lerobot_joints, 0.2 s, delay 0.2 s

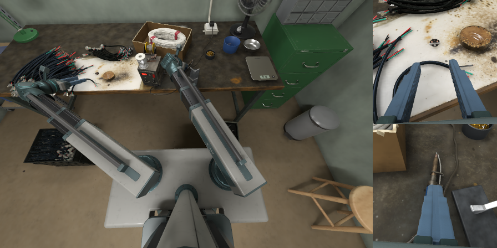R joints -25 80 80 -43 -64 -115, 713 -21 35, 66 -38 -65, -49 -87 1, 0. L joints 56 91 122 56 -76 99, 587 616 62, 81 -25 -53, -30 -95 0, 44. Torso joints 451. Camera 19 -1 628, 41 -1 -91, -3 -100 0
{"right_j1.pos": -25.1, "right_j2.pos": 79.9, "right_j3.pos": 79.9, "right_j4.pos": -43.4, "right_j5.pos": -64.2, "right_j6.pos": -115.4, "right_grip.pos": 0, "left_j1.pos": 55.7, "left_j2.pos": 90.9, "left_j3.pos": 121.7, "left_j4.pos": 56.5, "left_j5.pos": -75.9, "left_j6.pos": 99.0, "left_grip.pos": 55, "t1.pos": 450.7}

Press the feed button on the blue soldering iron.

{"right_j1.pos": -25.7, "right_j2.pos": 78.5, "right_j3.pos": 78.5, "right_j4.pos": -45.2, "right_j5.pos": -63.7, "right_j6.pos": -114.1, "right_grip.pos": 50, "left_j1.pos": 55.7, "left_j2.pos": 90.9, "left_j3.pos": 121.7, "left_j4.pos": 56.5, "left_j5.pos": -75.8, "left_j6.pos": 99.0, "left_grip.pos": 55, "t1.pos": 450.1}
